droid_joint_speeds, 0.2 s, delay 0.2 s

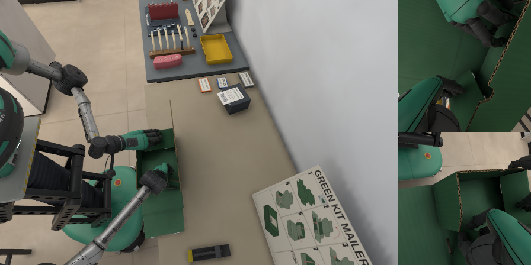R joints 40 37 -61 90 64 -62 -86, 464 -113 833, 46 -14 -87, -41 84 -35, 15, tips 26 59 112, 19 69 125, -3 109 124, -13 81 122, -28 76 109. L joints 27 24 -75 106 -26 -96 51, 393 81 862, 22 55 -80, -97 17 -15, 96, tips 15 8 123, 21 -100 126, 4 -106 125, -12 -107 122, -28 -105 102. Torso joints 364. Base. Camera 515 -365 1645, 12 49 -86, 98 -20 2

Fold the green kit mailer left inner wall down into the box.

[0.00, 0.00, 0.00, -0.01, 0.01, 0.00, -0.01, 0.99, 0.000, 0.000, 0.000, 0.000, 0.000, 0.000, 0.000, 0.000, 0.000, 0.000, 0.000, 0.000, 0.000, 0.000, 0.000, -0.03, 0.51, 0.15, 0.43, 0.55, 0.60, -0.31, 0.00, -0.005, 0.010, -0.003, 0.000, 0.000, 0.000, 0.005, 0.003, -0.001, 0.000, 0.000, 0.000, 0.000, 0.000, 0.000, 0.000, 0.000, 0.000, 0.00]
